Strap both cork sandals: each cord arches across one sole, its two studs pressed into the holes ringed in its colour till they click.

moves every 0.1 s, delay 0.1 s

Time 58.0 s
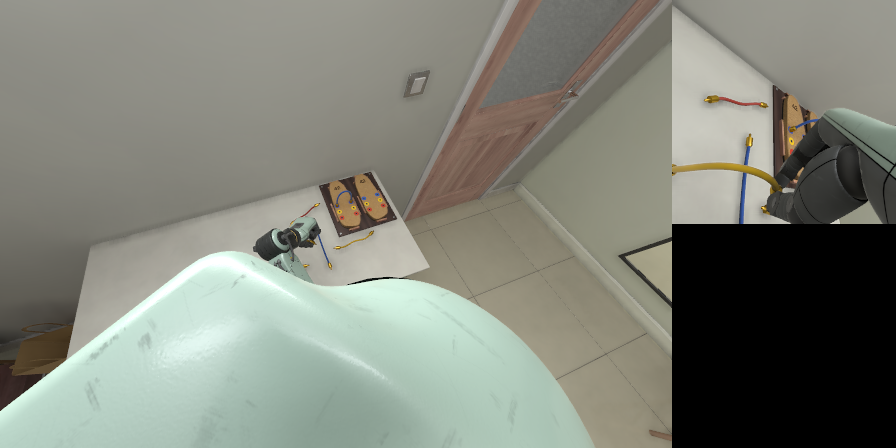C560 R476693344525597497520498598000t520543648i527569651m508554575r486552568e505666248 E543560

R523492510494516522500t506522492i495474489
R525495512490517520500t511522492i497472488
R527496513487518518500i504472488
R529497513487519518500
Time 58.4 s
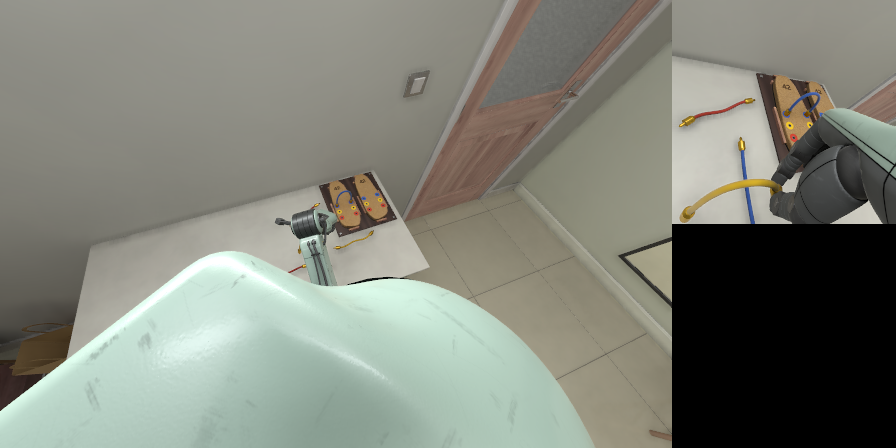C560 R485690348488598486541518589000t518544648i526570652m508554575r486552568e505666252 E543560

R531497513490520519500
R531499512495522519500t506519494i503480493m500500499r500500499
R529500511499525517500t503514495i503486495
R525500512502528514500i502486495
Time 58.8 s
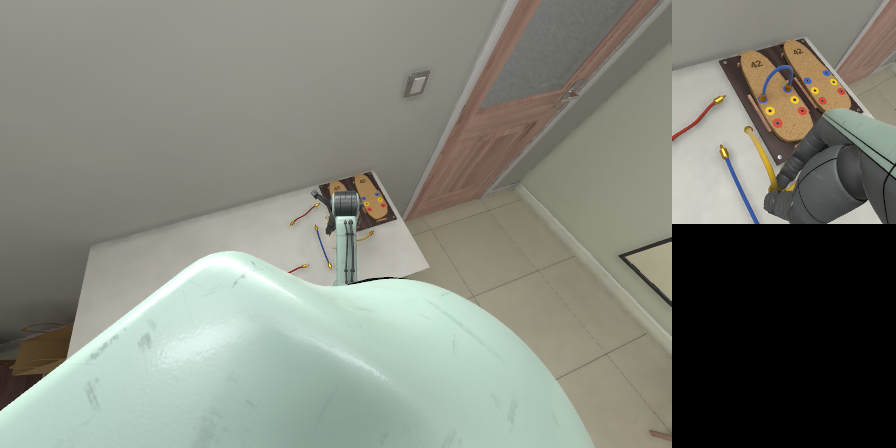C560 R497689353455588483558543569000t524542649i521569651m508554575r486552567e507665262 E543560

R521501514505531510500t500518494i503483494m500500501
R517502516505532507500t500520493i504480493
R515501518506532506500t500522492i504477491
R514501520506532505500t500524491i504475490
